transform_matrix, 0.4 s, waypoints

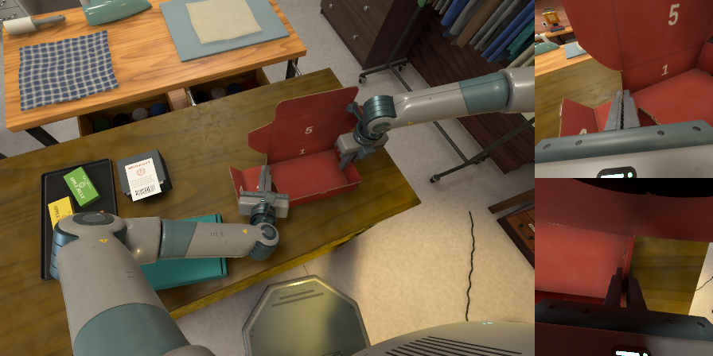R 545 -155 27, 1 0 -100, 8 -100 0, 9. L 568 100 39, 88 -25 -40, -27 -96 0, 2. Base. Camera 214 212 781, 40 -14 -91, -21 -98 5
right matrix: 0.997 0.076 0.007 0.545 0.076 -0.997 -0.001 -0.155 0.007 0.002 -1.000 0.027; gripper: 0.009
left matrix: 0.388 -0.267 0.882 0.568 -0.105 -0.964 -0.245 0.100 0.916 0.003 -0.402 0.039; gripper: 0.002
base: 0.000 0.000 0.000

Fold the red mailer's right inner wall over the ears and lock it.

right matrix: 0.997 0.076 -0.002 0.544 0.076 -0.997 -0.003 -0.155 -0.003 0.003 -1.000 0.013; gripper: 0.007
left matrix: 0.384 -0.271 0.883 0.568 -0.105 -0.963 -0.250 0.099 0.917 0.003 -0.398 0.038; gripper: 0.000
base: 0.000 0.000 0.001
